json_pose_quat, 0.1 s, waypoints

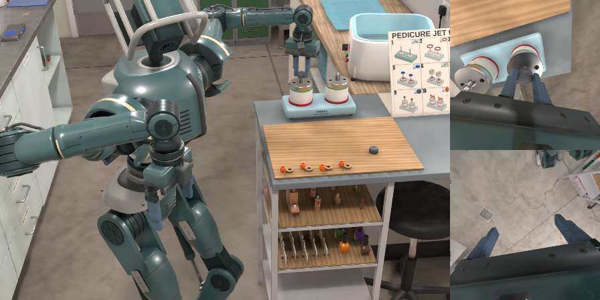R 299 -376 291, 0 0 -100, 0 100 0, 110. L 202 617 155, 0 0 -100, -100 -6 0, 28. Base. Camera 873 -1181 1040, -41 74 -53, 89 46 -4
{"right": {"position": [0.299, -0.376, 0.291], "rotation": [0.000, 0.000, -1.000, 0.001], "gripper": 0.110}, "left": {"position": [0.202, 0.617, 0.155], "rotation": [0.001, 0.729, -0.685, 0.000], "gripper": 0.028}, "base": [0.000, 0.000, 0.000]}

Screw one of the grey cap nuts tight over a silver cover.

{"left": {"rotation": [0.001, 0.552, -0.834, 0.000], "gripper": 0.019}, "base": [0.000, 0.001, 0.001]}
